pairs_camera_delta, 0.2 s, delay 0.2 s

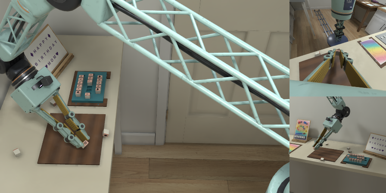R -207 132 1234, 63 75 19, -53 60 -61, 17. Base. Camera 1035, 1 -71 -70

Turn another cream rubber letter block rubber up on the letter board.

position x=+0 y=-2 z=+13 rotation rx=-9.1 ry=+15.5 rz=-0.5 grip=-8 | base forward=+0 left=+0 turn_left=+0.0
